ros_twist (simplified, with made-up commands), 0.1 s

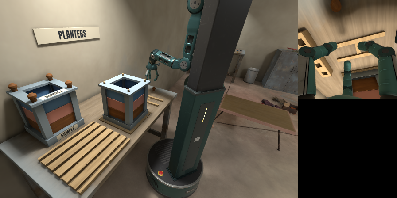R 384 116 921, -1 1 -100, -99 16 2, 51, tips 0 -34 153, 29 17 153, -29 17 153. Base. Camera -678 645 1398, 78 -38 -50, -41 -91 6

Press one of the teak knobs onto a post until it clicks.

twist: {linear: {x: 0.135, y: -0.155, z: -0.158}, angular: {x: -0.02, y: -0.02, z: -0.31}}
gripper: {position: 0.052}
thumb: {thumb_x: 0.000, thumb_y: 0.000, thumb_z: 0.000}
index: {index_x: 0.000, index_y: 0.000, index_z: 0.000}
middle: {middle_x: 0.000, middle_y: 0.000, middle_z: 0.000}
cmd_vel: {linear: {x: 0.000, y: 0.000}, angular: {z: 0.00}}
